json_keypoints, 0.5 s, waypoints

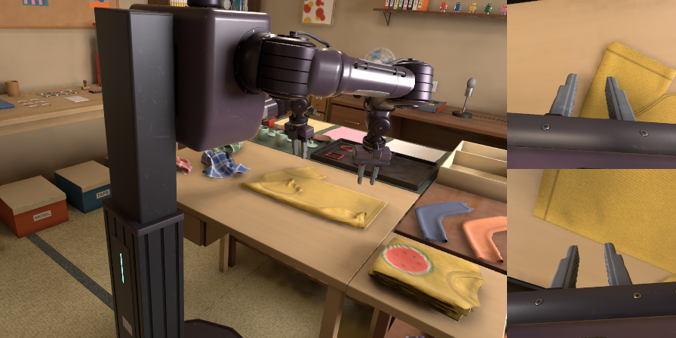R 614 -161 840, 13 7 -99, -64 77 -3, 30. L 628 135 840, 21 -1 -98, -6 -100 0, 33. Base. Camera -455 -667 1332, 66 64 -39, 71 -70 6
{"right": {"points": [598.3, -168.8, 958.7, 630.2, -179.6, 840.9, 598.3, -141.5, 839.3]}, "left": {"points": [603.5, 135.6, 957.7, 626.8, 108.0, 840.3, 630.1, 161.0, 840.5]}, "base": [0.0, 0.0, 0.000]}

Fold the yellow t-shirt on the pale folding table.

{"right": {"points": [611.0, -198.2, 951.5, 640.9, -199.4, 832.7, 593.7, -184.0, 831.0]}, "left": {"points": [615.6, 110.7, 948.6, 633.7, 79.5, 831.1, 646.7, 131.0, 831.4]}, "base": [-0.2, -0.1, 0.000]}
